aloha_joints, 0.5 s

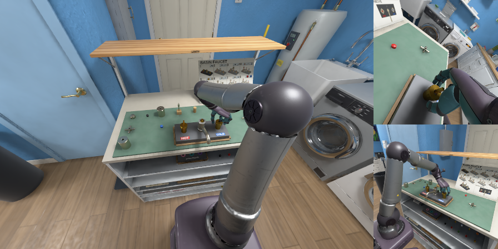R joints 17 19 23 96 -44 80 116, 491 -101 90, 0 0 -100, -13 -99 0, 47, tips 15 15 125, 24 78 125, 6 78 126, -10 41 62, -22 40 56. Torso joints 552. Base. Head -7 46. Camera 22 143 579, 69 -9 -72, -13 -99 0
[0.298, 0.338, 0.405, 1.671, -0.768, 1.396, 2.027, 0.49, 0.015, 0.015, 0.125, 0.024, 0.078, 0.125, 0.006, 0.078, 0.126, -0.010, 0.041, 0.062, -0.022, 0.040, 0.056, 0.552, 0.000, 0.000, 0.000, -0.130, 0.800]

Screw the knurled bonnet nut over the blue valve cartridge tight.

[0.580, 0.065, 0.467, 1.980, -0.606, 0.619, 0.953, 0.48, 0.015, 0.016, 0.125, 0.024, 0.078, 0.125, 0.006, 0.078, 0.126, -0.010, 0.041, 0.064, -0.021, 0.040, 0.059, 0.552, 0.000, 0.000, 0.000, -0.130, 0.800]
